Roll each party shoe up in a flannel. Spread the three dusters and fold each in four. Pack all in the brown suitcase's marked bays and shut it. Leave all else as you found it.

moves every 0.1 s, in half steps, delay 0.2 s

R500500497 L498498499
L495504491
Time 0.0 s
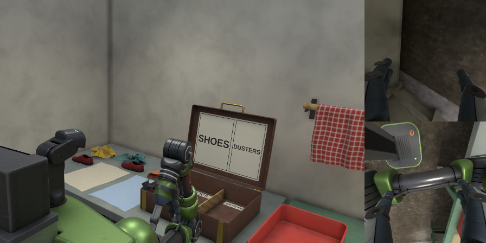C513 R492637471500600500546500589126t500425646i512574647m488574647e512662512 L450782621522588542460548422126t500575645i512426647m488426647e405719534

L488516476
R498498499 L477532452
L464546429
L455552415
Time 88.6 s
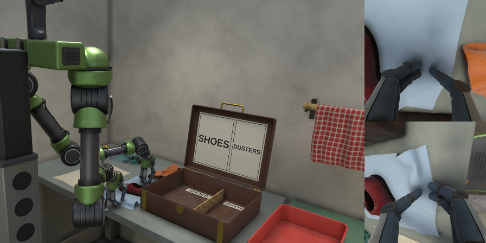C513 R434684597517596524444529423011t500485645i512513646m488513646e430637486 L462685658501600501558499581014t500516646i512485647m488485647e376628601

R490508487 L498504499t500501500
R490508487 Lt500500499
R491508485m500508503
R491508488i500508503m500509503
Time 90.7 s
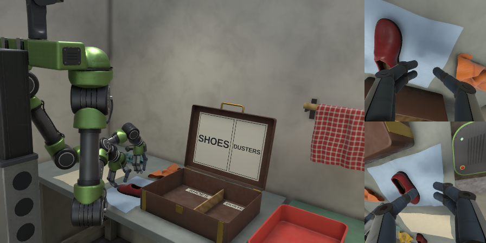C513 R436660596506596527427523436030t500476645i512524646m488523646e428638488 L453667656515598489538504593030t500524646i512477647m488477647e369632599

R518490526514534531500 L479490494480466477500
R520488526514534531500 L479488494480466477500
R523486526516534532500 L478486496480466477500
R524484524517534531500 L481482495477466477500
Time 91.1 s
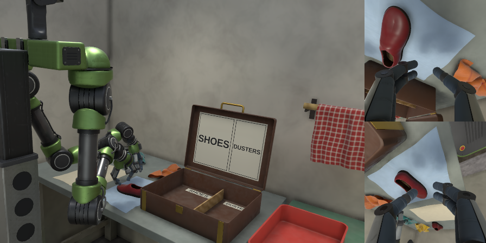C513 R439658601494594535412511454030t500476645i512524646m488523646e425639492 L450665654531593482519512597030t500524646i512477647m488477647e364634598

R529482525517534531500 L480480497477466477500
R532480524516534528500 L480480497479466478500
R534478524516534528500 L478480498479466478500
R536476523516534528500 L478478498479466478500
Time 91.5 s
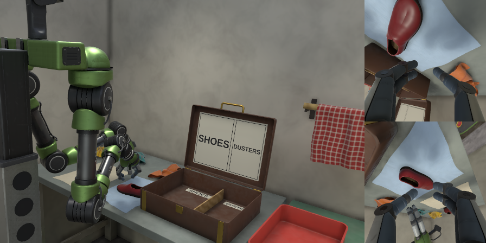C513 R443656606485588546404497474030t500476645i512524646m488523646e423639497 L447662654547585478501524597030t500524646i512477647m488477647e358636596

R540474521516534528500 L477476500479466478500
R543472520516534528500 L476474502479466478500
R545472520518534529500 L476472502479466478500
R548472519518534529500 L476472502479466478500
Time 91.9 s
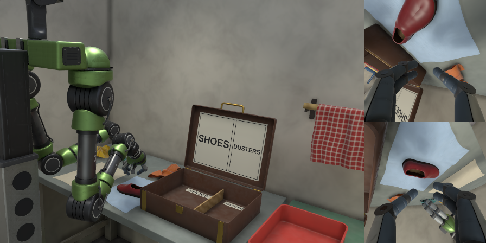C513 R450651611481580558402482493030t500476645i512524646m488523646e422640501 L444658654562575480485537592030t500524646i512477647m488477647e353638594

R552470518519536527500 L473472502479466478500
R555466514518536526500 L472470504479466478500
R557466508518536526500 L470468502477466480500
R559464508519534527500 L469468504477464480500
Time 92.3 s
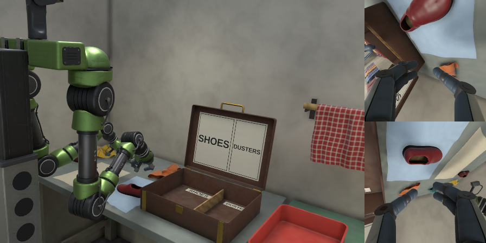C513 R458646614481569570407465510030t500476645i512524646m488523646e422641506 L440653655575564485473551582030t500524646i512477647m488477647e348639590

R559466505519534527500 L469468504477464480500
R558466507519534527500 L469468504479466478500
R541470509519534527500 L480472503477466480500
R520476513520532530500 L492480501475468480500
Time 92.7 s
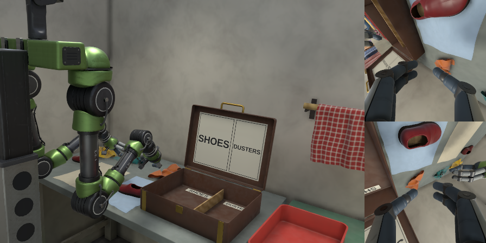C513 R469640616486558580418448523030t500476645i512524646m488523646e424641510 L435647656585553495464565567030t500524646i512477647m488477647e343640587

R503480515520530533500 L502486501472468481500
R498484516520528533500 L506488502472468481500
R499484514517528533500 L505490504472468484500
R500486513517530533500 L505490504472468484500
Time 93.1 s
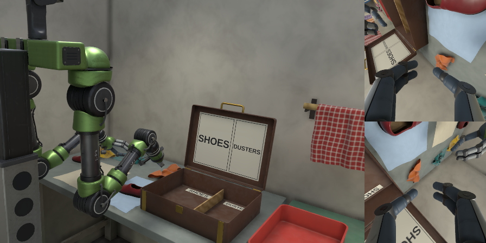C513 R473636619493546588434431531030t500476645i512524646m488523646e425641512 L434644657590542505461578548030t500524646i512477647m488477647e341641584

R501486511516530535500 L502492504472468484500
R500490510516530535500 L500494503471468485500
R501490508514530534500 L499496504471468485500
R502492507513530535500 L496498505470468487500
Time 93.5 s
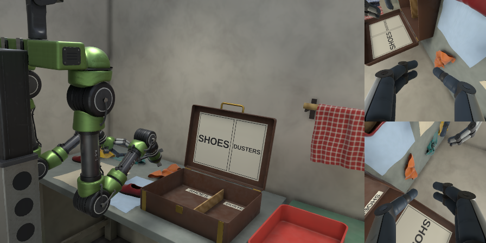C513 R474633622501536593456417533030t500476645i512524646m488523646e425641512 L435642658592535516462589527030t500524646i512477647m488477647e340641583

R506494505513530535500 L496498505470468487500
R505496504512528537500 L494500505471468488500
R506498502510530536500 L494502505471468488500
R506498499509530535500 L492504504471466488500
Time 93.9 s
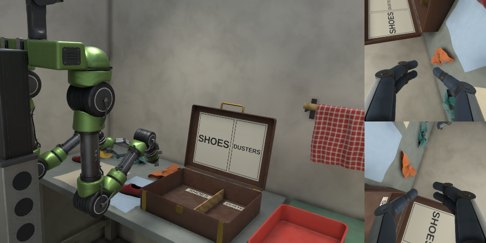C513 R475632623511530595481407532030t500476645i512524646m488523646e425641512 L434642659591531528466594503030t500524646i512477647m488477647e339641582

R506500499507530536500 L490506503470466490500
R505502496507530536500 L488508503469466491500
R505506496507530536500 L486510502469468491500
R504508495505530536500 L484510501469468491500
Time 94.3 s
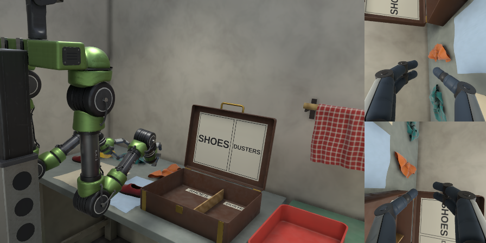C513 R476632623522529593507404528030t500476645i512524646m488523646e425641512 L433643660586532541475595480030t500524646i512477647m488477647e338641580

R502510494505530536500 L484512498469468491500
R502510491503530538500 L484514498471466492500
R500514490502530537500 L482516497469466494500
R500516490502530537500 L481516495469468494500
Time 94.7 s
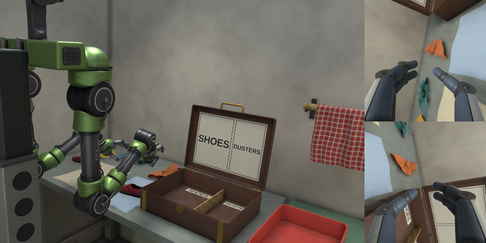C513 R477634623532532589532408521030t500476645i512524646m488523646e425641512 L430645661578536551486590458030t500524646i512477647m488477647e337641579

R499516489500530536500 L479518494468468496500
R497518488499530537500 L479520491468468496500
R494518485496530538500 L479520488468466496500
R489520484496530538500 L479520488470466497500
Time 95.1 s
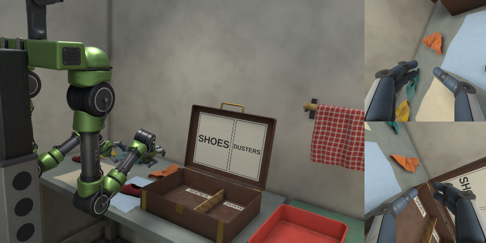C513 R477637621540539583555418512030t500476645i512524646m488523646e425641512 L427648661569544558499580441030t500524646i512477647m488477647e336641578

R486520482495530536500 L481518485468468498500
R482520481493530538500 L482516481467468497500
R480518480492530537500 L483514477467468497500
R477518477489528537500 L484512472466470499500
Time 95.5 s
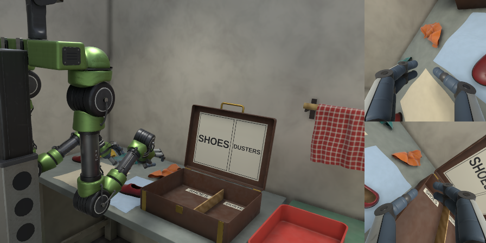C513 R476641618544551574574432502030t500476645i512524646m488523646e425641512 L423652659558554561513568428030t500524646i512477647m488477647e335641577

R474520478489528537500 L485512471466470499500
R471520475487528536500 L484512468464470500500
R470520474486530535500 L484512465466470502500
R468518473486530535500 L484512462465470503500
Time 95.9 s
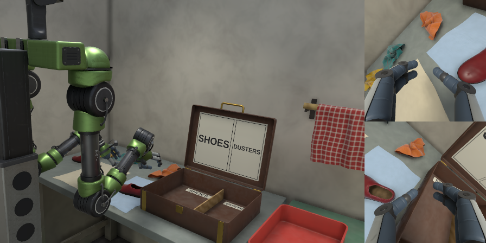C513 R472645614543565562586450492030t500476645i512524646m488523646e425641513 L420655654547566559529551419030t500524646i512477647m488477647e335641577

R465518470483528535500 L482512461466470504500
R463516469483528535500 L482512458466470504500
R462514468482528534500 L481510455465470506500
R460514467482528534500 L480508454465470506500
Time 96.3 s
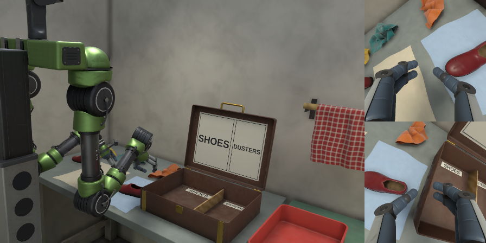C513 R466648609538579548592468480030t500476645i512524646m488523646e425641513 L417658648535578551543535417030t500524646i512477647m488477647e335641577

R457512467479528534500 L479506451464472507500
R457512464477528533500 L479506451465472509500
R455508463477528533500 L480506447465472509500
R454506462476528532500 L480504447466472512500
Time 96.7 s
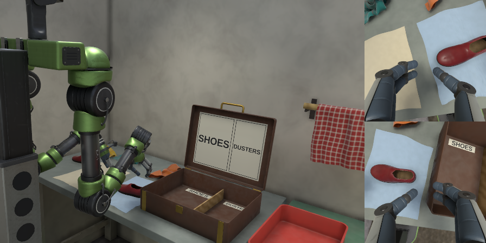C513 R459651603528590532593484467030t500476645i512524646m488523646e425641513 L414659639524589539557519420030t500524646i512477647m488477647e334641576

R451504462474528530500 L480502444466472512500
R451502462474526530500 L478498443465472513500
R451502462474526528500 L478496443465472513500
R454508462475524526500 L478496443466472514500
